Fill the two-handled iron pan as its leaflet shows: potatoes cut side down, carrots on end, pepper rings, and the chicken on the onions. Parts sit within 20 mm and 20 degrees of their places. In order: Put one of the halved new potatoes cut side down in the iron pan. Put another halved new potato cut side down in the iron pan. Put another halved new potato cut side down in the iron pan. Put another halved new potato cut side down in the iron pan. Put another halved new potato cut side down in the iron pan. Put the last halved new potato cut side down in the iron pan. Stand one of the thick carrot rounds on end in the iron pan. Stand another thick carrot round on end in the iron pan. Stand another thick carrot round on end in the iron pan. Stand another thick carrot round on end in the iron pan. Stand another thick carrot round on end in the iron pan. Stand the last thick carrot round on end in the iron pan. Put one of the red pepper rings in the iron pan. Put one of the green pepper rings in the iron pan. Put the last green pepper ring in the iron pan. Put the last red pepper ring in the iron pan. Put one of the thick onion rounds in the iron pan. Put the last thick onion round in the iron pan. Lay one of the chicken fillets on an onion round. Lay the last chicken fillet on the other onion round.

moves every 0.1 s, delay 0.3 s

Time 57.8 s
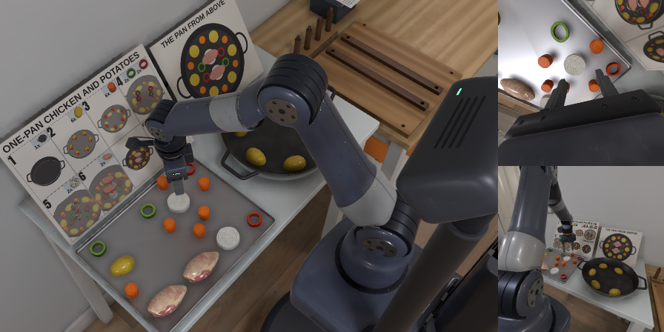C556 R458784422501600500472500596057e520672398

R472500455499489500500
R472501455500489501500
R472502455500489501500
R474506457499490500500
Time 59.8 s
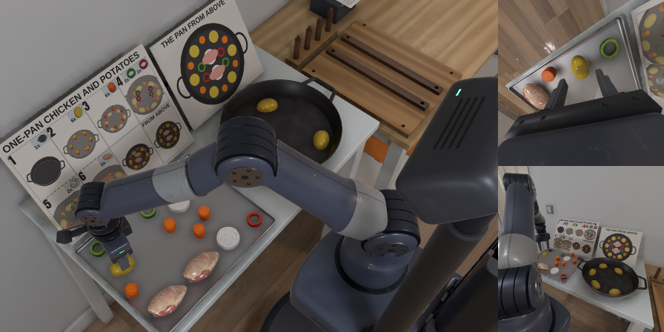C556 R431790380500600500442500581057e502685379

R500523499
R501525500
R501519500
R501511500
R501504500
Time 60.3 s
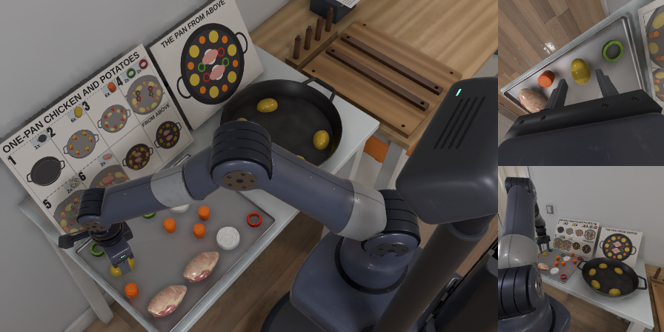C556 R430799380500600500442500581057e499690379

hold
hold
R501499501500500500497
hold
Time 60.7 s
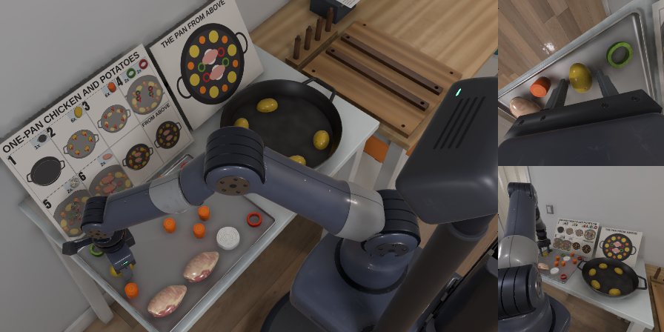C556 R430802380500600500442500581057e498692379

hold
hold
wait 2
R501499500500500500497
hold
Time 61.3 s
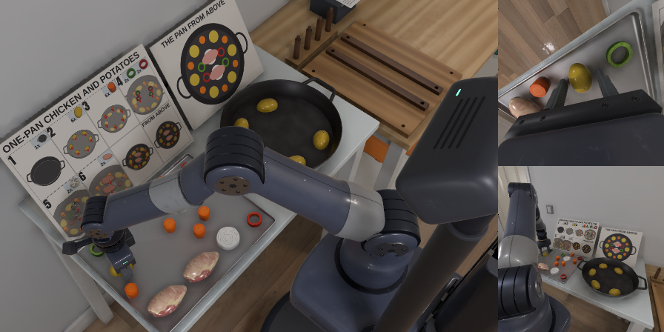C556 R430803380500600500442500581055e498692379

R502499500500500500497
hold
R501499500500500500497
hold
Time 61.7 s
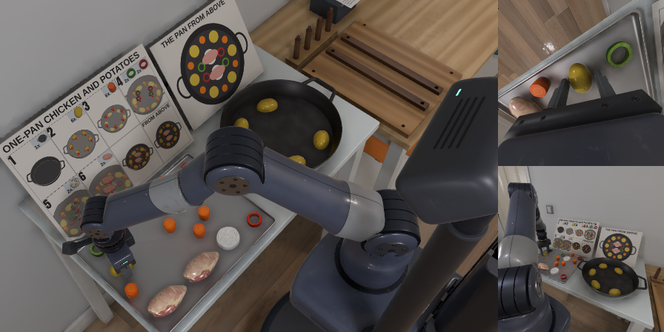C556 R431803380500600500442500581048e498692379

R501500500500500501497
hold
R501499500500500500497
hold
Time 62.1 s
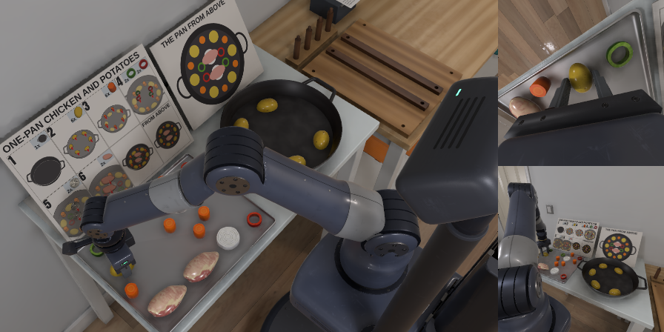C556 R430803380500600500442500581042e498692379

R501499500500500500497
R501499500500500500497
R501494500500500500497
R502485501500500500497
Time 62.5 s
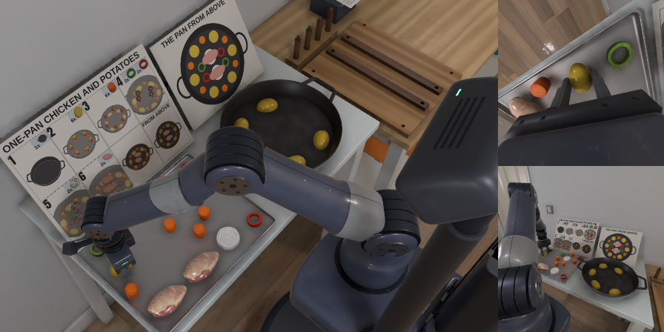C556 R430803380500600500442500581041e498692379

R502475501
R501467500
R501472500
R501486500
hold
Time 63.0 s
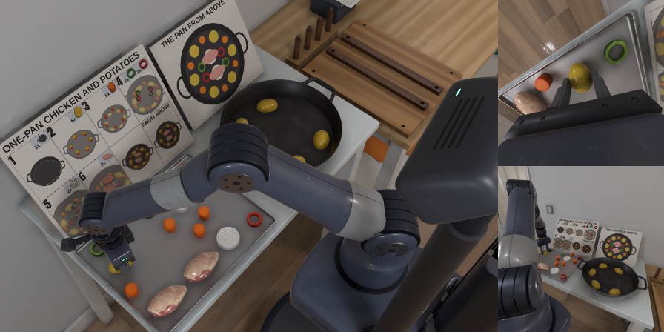C556 R431793380500600500442500581041e501687379

hold
R505491504500501500500
R511484510500503500500
R522483522500506500500
